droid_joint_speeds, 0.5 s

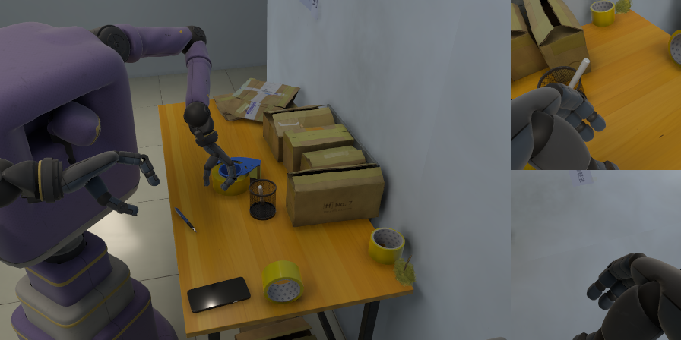R joints 121 56 -115 112 -126 3 -164, 550 -143 489, 71 33 -62, 11 82 56, 39, tips 17 13 106, 26 68 106, 7 68 106. L joints 23 81 -59 133 29 -52 121, 343 309 143, 3 -54 -84, -72 -60 35, 35, tips 17 -14 106, 26 -66 106, 7 -66 106. Torso joints 402. Camera 1017 -539 940, -44 69 -57, 85 53 -1

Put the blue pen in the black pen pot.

[0.00, 0.00, 0.00, 0.00, 0.00, 0.00, 0.00, 0.52, 0.000, 0.000, 0.000, 0.000, 0.000, 0.000, 0.000, 0.000, 0.000, -0.13, -0.55, -0.13, -0.01, -0.24, -0.94, 0.43, 0.57, 0.000, 0.000, 0.000, 0.000, 0.000, 0.000, 0.000, 0.000, 0.000, 0.000]
